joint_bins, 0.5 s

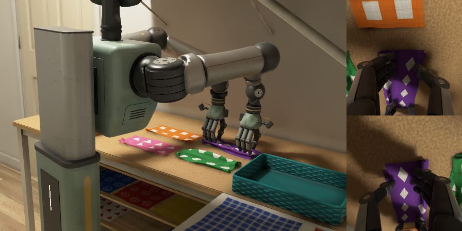R joints 100 18 -119 73 -69 18 -37, 618 -152 808, -3 0 -100, -100 -4 3, 40, tips 0 -29 145, 23 28 147, 0 28 147, -23 28 147. L joints 103 0 -125 67 -63 26 -19, 606 22 808, -3 0 -100, 100 4 -3, 39, tips 0 29 145, 23 -28 147, 0 -27 146, -23 -27 146. Torso joints 647. Base. Camera -649 -1022 1373, 66 69 -28, 73 -69 3

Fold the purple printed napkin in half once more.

126 127 127 125 129 128 127 80 128 128 128 128 128 128 128 128 128 128 128 128 126 126 126 123 128 130 126 79 128 128 128 128 128 128 128 128 128 128 128 128 128 128 128 128
